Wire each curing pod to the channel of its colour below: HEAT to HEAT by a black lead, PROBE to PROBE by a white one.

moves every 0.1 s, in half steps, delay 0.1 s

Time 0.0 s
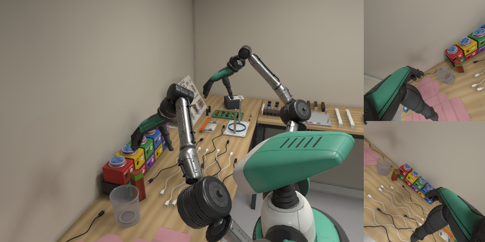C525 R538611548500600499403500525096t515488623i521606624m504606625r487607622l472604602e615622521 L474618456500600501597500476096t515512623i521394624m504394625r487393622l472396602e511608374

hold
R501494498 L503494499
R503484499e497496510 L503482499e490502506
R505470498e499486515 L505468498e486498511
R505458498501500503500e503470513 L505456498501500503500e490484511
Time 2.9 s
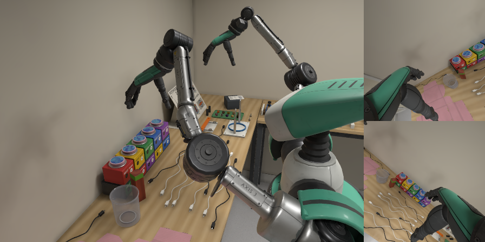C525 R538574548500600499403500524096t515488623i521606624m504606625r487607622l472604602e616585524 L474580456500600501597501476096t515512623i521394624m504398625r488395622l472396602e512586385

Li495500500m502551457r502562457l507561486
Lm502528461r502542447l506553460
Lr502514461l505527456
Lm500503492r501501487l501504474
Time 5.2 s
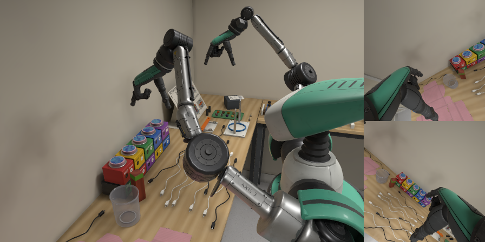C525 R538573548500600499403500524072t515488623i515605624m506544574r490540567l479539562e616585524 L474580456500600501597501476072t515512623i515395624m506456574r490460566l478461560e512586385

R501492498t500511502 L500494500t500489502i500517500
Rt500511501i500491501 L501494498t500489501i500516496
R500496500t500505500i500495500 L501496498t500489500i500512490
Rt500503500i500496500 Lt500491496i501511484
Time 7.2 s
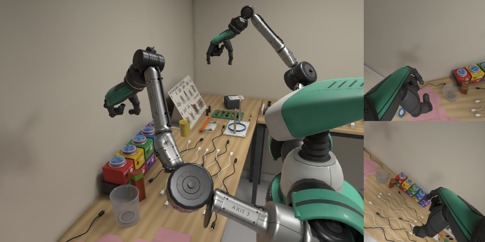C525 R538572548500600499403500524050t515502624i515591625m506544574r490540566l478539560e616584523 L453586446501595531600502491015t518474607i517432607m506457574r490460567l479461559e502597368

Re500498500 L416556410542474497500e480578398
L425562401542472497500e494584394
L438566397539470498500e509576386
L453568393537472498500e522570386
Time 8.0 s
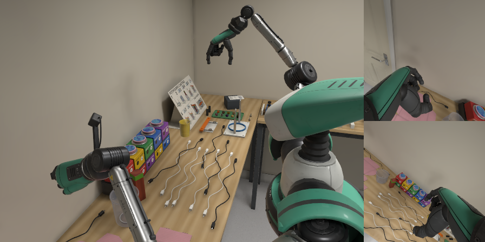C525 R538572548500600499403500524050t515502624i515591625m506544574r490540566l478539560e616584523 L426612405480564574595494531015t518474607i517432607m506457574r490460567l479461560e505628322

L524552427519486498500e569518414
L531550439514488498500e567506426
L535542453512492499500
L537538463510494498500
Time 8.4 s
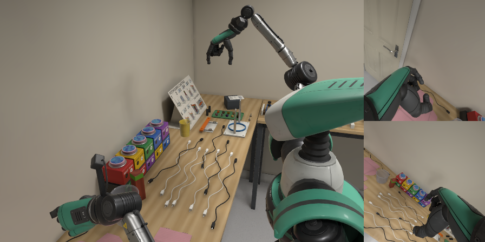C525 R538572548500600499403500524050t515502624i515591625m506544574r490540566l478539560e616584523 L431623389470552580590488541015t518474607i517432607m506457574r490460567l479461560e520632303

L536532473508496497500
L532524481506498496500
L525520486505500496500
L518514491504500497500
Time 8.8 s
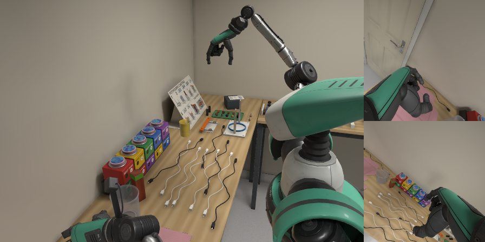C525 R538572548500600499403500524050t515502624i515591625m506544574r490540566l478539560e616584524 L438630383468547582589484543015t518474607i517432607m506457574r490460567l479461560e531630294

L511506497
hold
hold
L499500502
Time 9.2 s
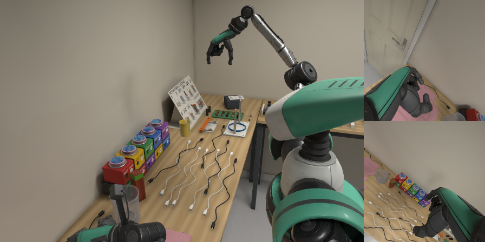C525 R538572548500600499403500524050t515502624i515591625m506544574r490540566l478539560e616584524 L441632382468546583589483543015t518474607i517432607m506457574r490460567l479461560e534628292

R500502500500502500500
R495508504499506502500
R488516510495514502500
R481528515491522504500
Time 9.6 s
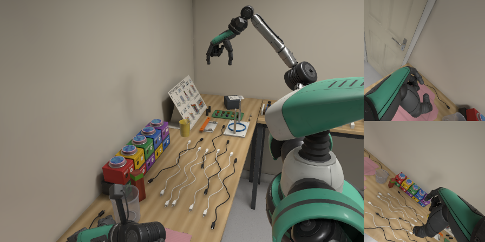C525 R537573548499600499404500526050t515502624i515591625m506544574r490540566l478539560e617584524 L441632382469546583589483543015t518474607i517432607m506457574r490460567l479461560e534628292

R473542518487530509500e506524510
R463554519483534511500e510530512
R452564518479540514500e509534513
R444572512476542517500e505538516
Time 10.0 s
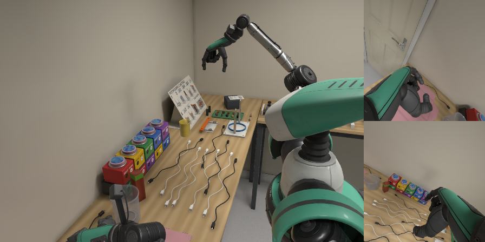C525 R532582551493599490411499546050t515502624i515591625m506544574r490540566l478539560e618589526 L441632382469546583589483543015t518474607i517432607m506457574r490460567l479461560e534628292

R436580503472542519500e503546517
R426584491470540523500e501546516
R416586475467538526500e495552518
R412584457464534527500
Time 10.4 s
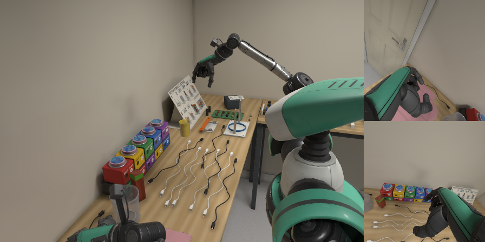C525 R517599552474593475430500571050t515502624i515591625m506544574r490540566l478539560e618598529 L441632382469546583589483543015t518474607i517432607m506457574r490460567l479461560e534628292

R409584445464528527500e482554518
R406588438467524526500e472562519
R402586428471520526500e456568520
R401576412476512526500e447568516 L500500500
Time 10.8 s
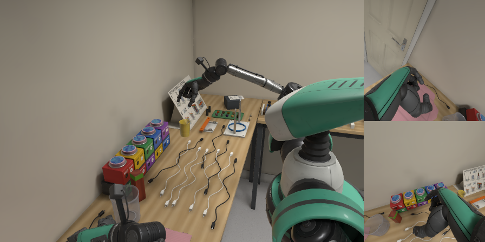C525 R497617540451578460446509584050t515502624i515591625m506544574r490540566l478539560e614610533 L441632382469546583589483543015t518474607i517432607m506457574r490460567l479461560e534628292

R409560397477506527500e444560512
R424538389478500525500e445544506
R441524391480496521500e452534502
R458516402484494519500e460528500
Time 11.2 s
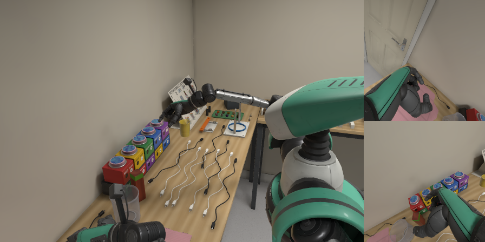C525 R478630518437559450448515584050t515502624i515591625m506544574r490540566l478539560e602623536 L441632382469546583589483543015t518474607i517432607m506457574r490460567l479461560e534628292

R470506422488494514500e467516499
R482504448491494509500
R493500474
hold
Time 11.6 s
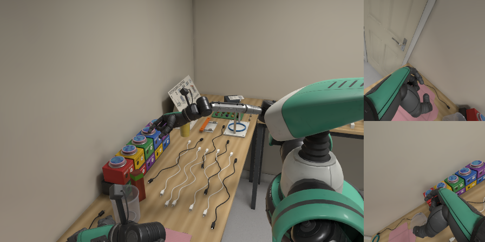C525 R471632500433547442443517580050t515502624i515591625m506544574r490540566l478539560e594628536 L441632382469546583589483543015t518474607i517432607m506457574r490460567l479461560e534628292

R502498501499500502500
hold
hold
R491494504501500498500
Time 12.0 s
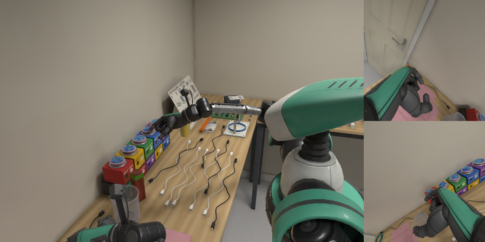C525 R470632499433546441442517580050t515502624i515591625m506544574r490540566l478539560e594628536 L441632382469546583589483543015t518474607i517432607m506457574r490460567l479461560e534628292

R479494510504500497500
R466524514513496491500
R455560518522494484500
R447582520528492481500
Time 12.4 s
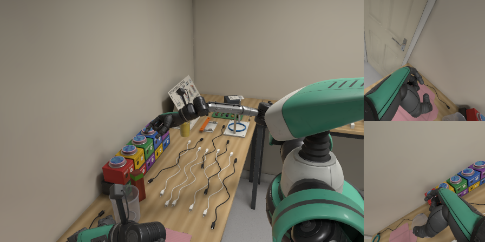C525 R467633501435551443442516580050t515502624i515591625m506544574r490540566l478539560e589630535 L441632382469546583589483543015t518474607i517432607m506457574r490460567l479461560e534628292

R447588520531492480500
R450590519531492480500
R451590518531492480500
R453590517529492479500
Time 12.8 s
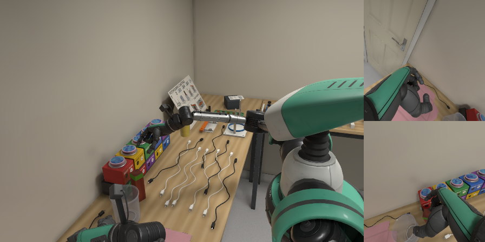C525 R456652506448570452438507578050t515502624i515591625m506544574r490540566l478539560e577637531 L441632382469546583589483543015t518474607i517432607m506457574r490460567l479461560e534628292

R459586515528492481500
R469576513523494485500e461510480
R478560509515498492500
R488542505506500496500
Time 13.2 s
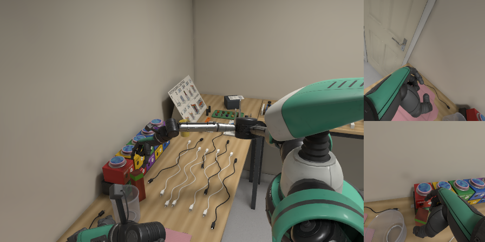C525 R447671509461585464433501575050t515502624i515591625m506544574r490540566l478539560e566641526 L441632382469546583589483543015t518474607i517432607m506457574r490460567l479461560e534628292

R496528503503500499500
R500514500
hold
hold
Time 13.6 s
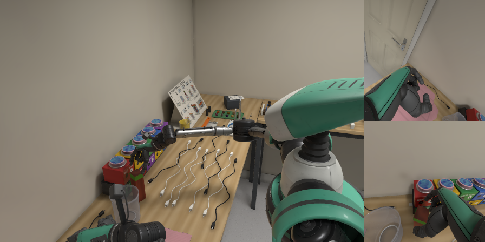C525 R446678510463587467433500574050t515502624i515591625m506544574r490540566l478539560e564643524 L441632382469546583589483543015t518474607i517432607m506457574r490460567l479461560e534628292

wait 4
R502498501
hold
hold
hold
R497514501
R495530504t500504500i500496500
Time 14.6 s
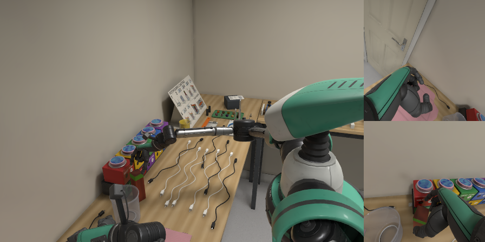C525 R446678510463587467433500574050t515502624i515591625m506544574r490540566l478539560e564643524 L441632382469546583589483543015t518474607i517432607m506457574r490460567l479461560e534628292

R495542504t500506500i500494500
R496544503t500506500i500494500
R499536502500498500500t500504500
R500524500t500512500i500489500m501500498r500500498l501500498
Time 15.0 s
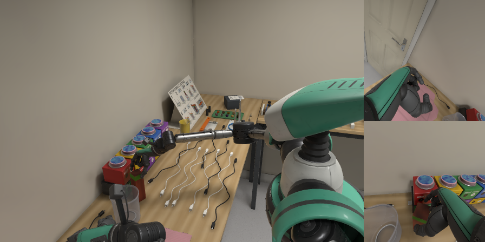C525 R445686511463587467433500574043t515507624i515586625m506544574r490540566l478539560e564645523 L441632382469546583589483543015t518474607i517432607m506457574r490460567l479461560e534628292

Rt500503500i500496500m501500500r500500501l501500500
Rt500499500i500501500m500500501r500500501
Rr500500501l500500501
R500500500t500504500i500495500
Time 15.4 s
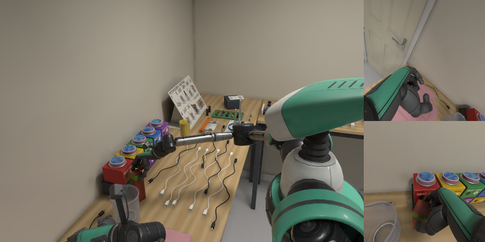C525 R445689511463587466433500574035t515513624i515580625m506544574r490540566l479539559e564647523 L441632382469546583589483543015t518474607i517432607m506457574r490460567l479461560e534628292

Rt500505500i500495500
Rt500505500i500495500
Rt500504500i500495500
Rt500504500
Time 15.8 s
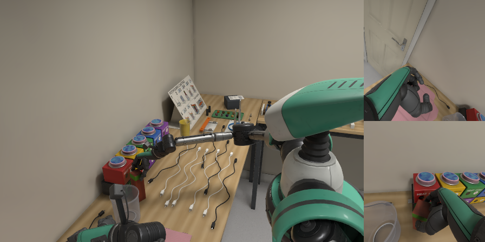C525 R445689511463587467433500574030t515515624i515578625m506544574r490540566l479539560e564647523 L441632382469546583589483543015t518474607i517432607m506457574r490460567l479461560e534628292

Ri499500500
Rt500504500i500502500
Rt500504500
Rt499500500
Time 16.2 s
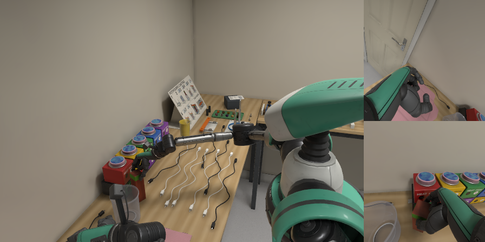C525 R445689511463587467433500574026t515519624i515577626m506544574r490540566l479539560e564647523 L441632382469546583589483543015t518474607i517432607m506457574r490460567l479461560e534628292

Rt500507499i500490499m500500499r500500499l500500499
Rt501516496i501481496m500500497r500500497l500500497
Rt502524494i503475494l501500497
Ri503477494m500500497r500500497
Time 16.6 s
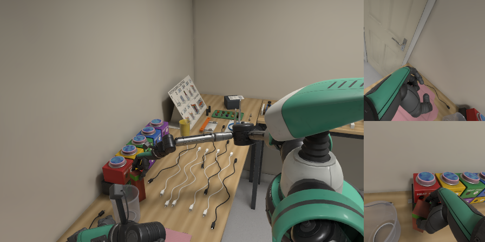C525 R445690511463587466433500574023t515521624i515574625m506544572r490540564l478539558e564647523 L441632382469546583589483543015t518474607i517432607m506457574r490460567l479461560e534628292

Rt502524494i503476494m500500497r500500497l501501497
Rm500500497
Rm500500497r500500497
Rm500500497r500500497l500500498
hold
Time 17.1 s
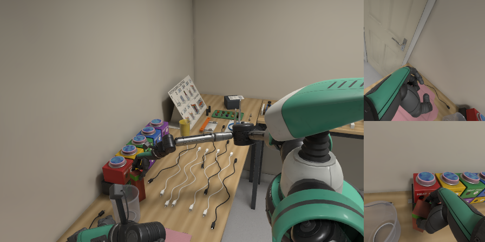C525 R445689511463587466433500574023t515521624i515574625m506544568r490540561l479540555e564647523 L441632382469546583589483543015t518474607i517432607m506457574r490460567l479461560e534628292

Rm501500497r500501497l500500498
R503490499
R503474499m500500497l500501499
R507454495
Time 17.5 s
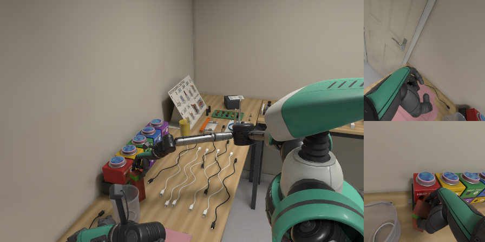C525 R445689511463587466433500574023t515521624i515574625m507544565r490541557l479540552e564646523 L441632382469546583589483543015t518474607i517432607m506457574r490460567l479461560e534628292

R522442482t502525493m500501498r499501499l500501499
R540446469e528478521
R556464457e536480523
R566482450r500502499
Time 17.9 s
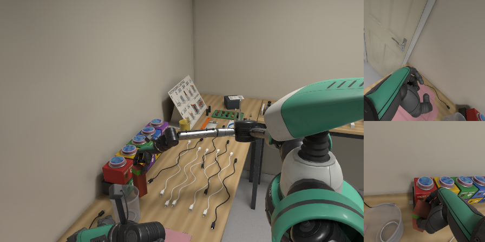C525 R450679507463587467433500574023t515521624i515574625m507545563r490541556l478541551e567643526 L441632382469546583589483543015t518474607i517432607m506457574r490460567l479461560e534628292

R567494447
R562498440498500499500
R551498432
R530498423500500500500
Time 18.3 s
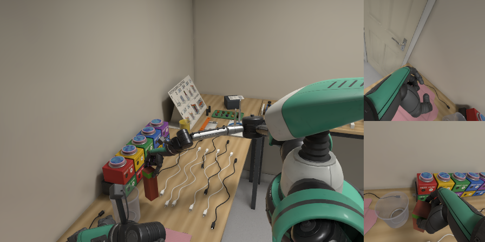C525 R463677496463587467433500574023t514521624i515574625m507545562r490543556l478541551e576642529 L441632382469546583589483543015t518474607i517432607m506457574r490460567l479461560e534628292

R507500416
R487500415
R475500418e438522464
R470508422e439518462
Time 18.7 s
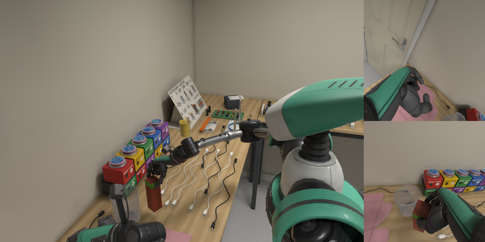C525 R466677479463587467433500574023t514521624i515574625m507545562r490543556l478541551e570646526 L441632382469546583589483543015t518474607i517432607m506457574r490460567l479461560e534628292

R472522427e445522458
R479538444e463524463
R488548467e483522476
R496544487
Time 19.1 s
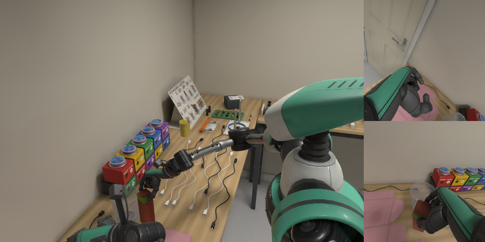C525 R461682464464587467433500574023t514521624i515574625m507545562r490543556l478541551e559651517 L441632382469546583589483543015t518474607i517432607m506457574r490460567l479461560e534628292

R499532497
R501516503
R502506501
hold
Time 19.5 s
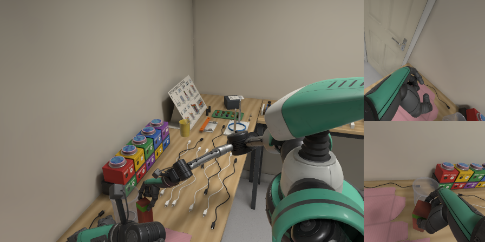C525 R460689462463587467433500574023t514521624i515574625m507545562r490543556l478541551e559653515 L441632382469546583589483543015t518474607i517432607m506457574r490460567l479461560e534628292

hold
R500500500t501512498i501488498
Rt501500500i500499500
Rt500499500i500501500
Rt500499500i500501500
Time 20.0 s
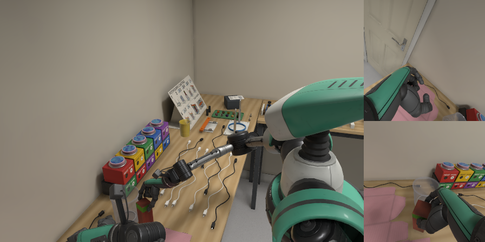C525 R460689462463587467433500574024t515521624i515575625m507545562r490543556l478541551e559654515 L441632382469546583589483543015t518474607i517432607m506457574r490460567l479461560e534628292

Rt500498500i500502500
Rt500497500i500502500
Rt500490500i500508500m500499505r500498504l500500502
Rt500489500i500510500l500499503
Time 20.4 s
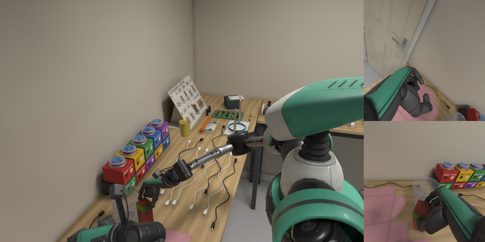C525 R460690462463587467433500574028t515518624i515578625m507545562r490543556l478541551e559654515 L441632382469546583589483543015t518474607i517432607m506457574r490460567l479461560e534628292

Ri500507500m499499510r500498507l501498506
Ri500502500m499500508
Rm500500506r500500504l500500503
Rr500500502l500500502
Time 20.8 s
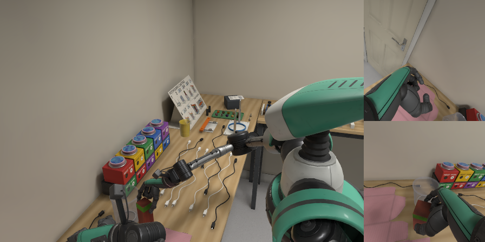C525 R460690462463587467433500574042t514508624i515587625m506543572r490541562l479539556e559654515 L441632382469546583589483543015t518474607i517432607m506457574r490460567l479461560e534628292

R500492500r500500502l500500502
R500478500r500500502
R504460502
R510442507500502500500
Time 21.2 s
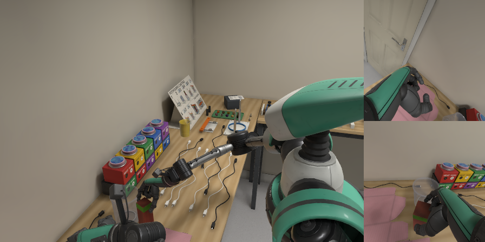C525 R460688462463587467433500574043t515507624i515586626m506544574r490541565l478539559e559653516 L441632382469546583589483543015t518474607i517432607m506457574r490460567l479461560e534628292

R516436513
R520438517e509470522
R522450518
R518462518
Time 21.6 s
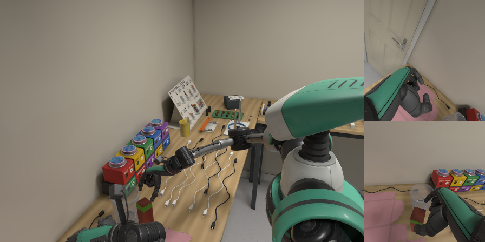C525 R463675464463587467433500575043t515507624i515586626m506544574r490541566l478539559e559648519 L441632382469546583589483543015t518474607i517432607m506457574r490460567l479461560e534628292

R512478513
R505490503
R502498501
hold
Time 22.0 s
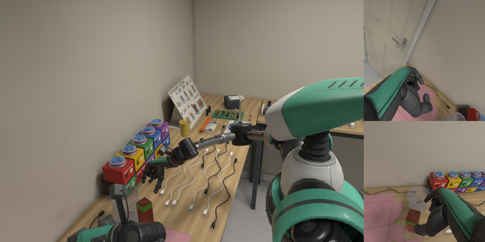C525 R465670467463587467433500575043t515507624i515586626m506544574r490541566l478539559e561646521 L441632382469546583589483543015t518474607i517432607m506457574r490460567l479461560e534628292

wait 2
Ri500501500
Rt500496501i500506501
Rt500489501i500513500
Rt500484499i500516498
Rt501485498i501512498
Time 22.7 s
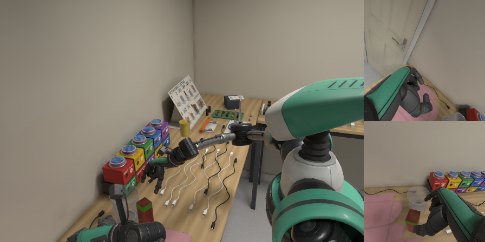C525 R465670467463587467433500575051t514502625i515594626m506544574r490541566l478539559e561646521 L441632382469546583589483543015t518474607i517432607m506457574r490460567l479461560e534628292

hold
Ri500502499
hold
hold
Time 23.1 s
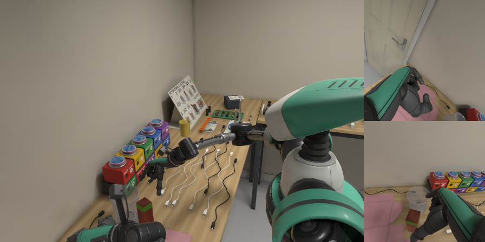C525 R465670467463587467433500575071t515488623i516603624m506544574r490541566l478539559e561646521 L441632382469546583589483543015t518474607i517432607m506457574r490460567l479461560e534628292

hold
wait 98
B500497499
B502488497
B504476495
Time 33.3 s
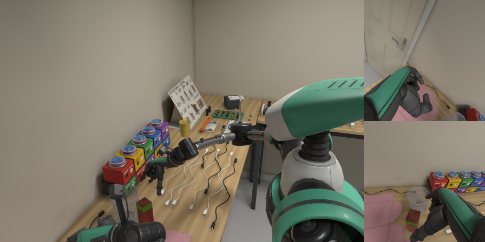C525 R466670467463587467434500575070t515488623i515601625m506544574r490541566l478539559e561646522 L441632382469546583589483543015t518474607i517432607m506457574r490460567l479461560e534628293

B505465493
B506455491
B507447489
B508441487
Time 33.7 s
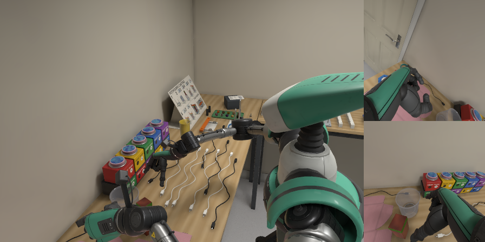C525 R468670483462587468435500576070t515488623i515601625m506544574r490541566l478539559e565646536 L442632399470546584589483541015t518474607i517432607m506457574r490460567l479461560e533628308

B508439486
B508438487
B508440487
B507443488
